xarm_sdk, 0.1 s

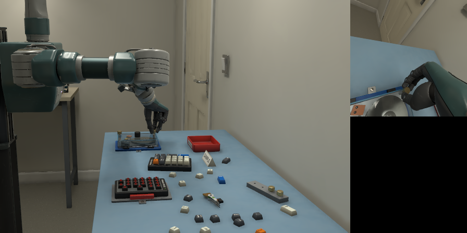R 439 153 903, 1 0 -100, 67 74 0, 7, tips 15 34 124, 24 56 125, 6 58 125, -10 43 56, -22 42 51. Base. Camera 297 -1285 1246, 15 97 -20, 99 -15 1
arm.set_servo_cartesian([439.2, 152.6, 903.1, 179.9, 0.3, 138.1])
arm.set_gripper_position(66)
arm.move_thumb(15.3, 34.3, 124.1)
arm.move_index(23.6, 56.0, 125.2)
arm.move_middle(6.4, 57.6, 124.7)
arm.move_ring(-10.2, 42.8, 55.6)
arm.move_little(-21.9, 41.8, 50.6)
base.move(0.0, 0.0, 0.0)

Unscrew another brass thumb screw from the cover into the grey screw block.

arm.set_servo_cartesian([440.2, 152.8, 903.8, 180.0, 0.3, 134.6])
arm.set_gripper_position(74)
arm.move_thumb(15.3, 33.3, 124.1)
arm.move_index(23.7, 57.0, 125.1)
arm.move_middle(6.4, 58.6, 124.7)
arm.move_ring(-10.5, 42.2, 56.0)
arm.move_little(-21.4, 41.4, 51.4)
base.move(0.1, 0.0, 0.0)
